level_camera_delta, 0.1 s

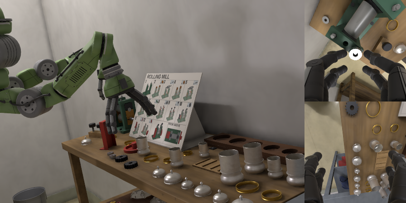R -108 247 1204, 20 98 -5, 85 -14 51, 126, tips 18 -74 147, 18 74 147, -18 74 147, -18 -74 147. L -265 253 1929, -10 99 4, -37 0 -93, 31, tips 18 24 146, 18 -24 146, -18 -24 146, -18 24 147. Base. Camera 430, -3 16 99, 98 17 0

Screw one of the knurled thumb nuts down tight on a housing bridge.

R500499500i500500500m500500500r500500500 L498500492500443500499t500500500i500499500m500500500r500500500 B500500500
